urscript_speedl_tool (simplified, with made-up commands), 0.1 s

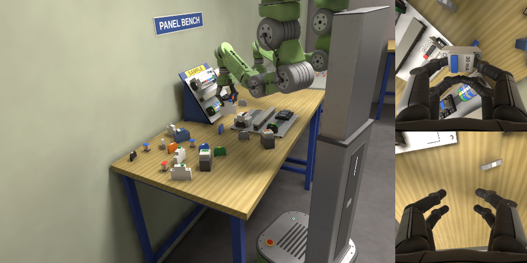R 351 485 1639, 0 100 -1, -76 0 65, 54, tips 18 -35 146, 18 35 147, -18 34 146, -18 -34 146. L 107 445 1293, -1 100 -1, -99 -1 -15, 37, tips 19 26 146, 18 -27 146, -18 -5 139, -18 4 139. Base. Camera 614, -4 42 90, 99 10 0

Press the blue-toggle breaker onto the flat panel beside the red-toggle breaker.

right: speedl(in_tool([-0.041, 0.009, 0.002, 0.00, 0.00, 0.00]), a=5)
right: rq_move(145)
right: set_thumb([0.000, 0.000, 0.000])
right: set_index([0.000, 0.000, 0.000])
right: set_middle([0.000, 0.000, 0.000])
right: set_ring([0.000, 0.000, 0.000])
left: speedl(in_tool([-0.158, -0.230, -0.005, -0.02, 0.03, 1.46]), a=5)
left: rq_move(209)
left: set_thumb([0.000, 0.000, 0.000])
left: set_index([0.000, 0.000, 0.000])
left: set_middle([0.000, 0.000, 0.000])
left: set_ring([0.000, 0.000, 0.000])
set_base([0.000, 0.000, 0.00])
